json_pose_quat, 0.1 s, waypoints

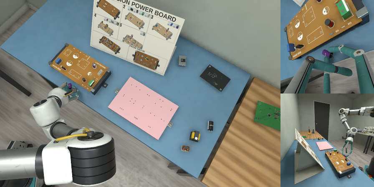R 408 -386 33, 64 -3 -77, -76 3 -64, 43, tips 0 54 154, 10 3 199, -17 8 201. Base. Camera 21 -687 983, 34 -3 -94, -2 -100 3
{"arm": {"position": [0.408, -0.386, 0.033], "rotation": [0.236, -0.650, 0.678, -0.249], "gripper": 0.043, "thumb": [0.000, 0.054, 0.154], "index": [0.010, 0.003, 0.199], "middle": [-0.017, 0.008, 0.201]}, "base": [0.000, 0.000, 0.000]}

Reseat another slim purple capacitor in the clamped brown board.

{"arm": {"position": [0.406, -0.386, 0.097], "rotation": [0.237, -0.654, 0.674, -0.249], "gripper": 0.040, "index": [0.008, 0.002, 0.199], "middle": [-0.014, 0.008, 0.201]}}
